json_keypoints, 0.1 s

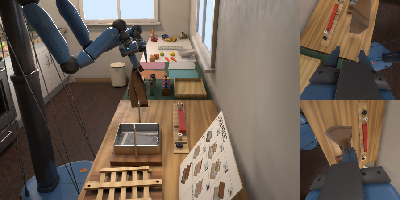R 533 -55 307, 34 0 -94, 94 -1 34, 4. L 542 170 274, 13 -66 -74, -99 -8 -11, 61. Base. Camera 652 -1465 709, -3 92 -40, 100 2 -3
{"right": {"points": [492.1, -55.2, 419.2, 522.2, -54.6, 302.5, 544.3, -54.9, 310.5]}, "left": {"points": [526.5, 249.8, 362.0, 502.0, 167.0, 269.3, 582.3, 173.1, 278.0]}, "base": [0.0, 0.0, 0.000]}

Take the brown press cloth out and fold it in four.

{"right": {"points": [492.1, -55.2, 419.3, 521.0, -54.6, 302.1, 545.5, -54.9, 311.1]}, "left": {"points": [526.2, 249.9, 362.1, 501.8, 167.0, 269.5, 582.0, 173.3, 278.2]}, "base": [0.0, -0.1, 0.000]}
